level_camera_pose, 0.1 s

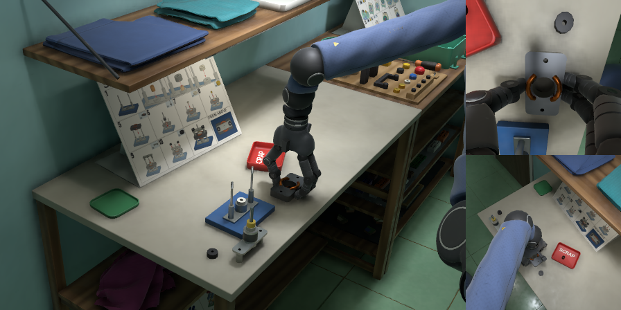R 177 879 1357, -1 100 0, 82 1 -58, 52, tips 0 -37 176, 15 37 178, -15 37 178. Base. Camera 904, 2 50 86, 100 -3 0
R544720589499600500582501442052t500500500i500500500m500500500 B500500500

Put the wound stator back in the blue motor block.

R544719589499600500582501442037t500524493i500480495m500480495
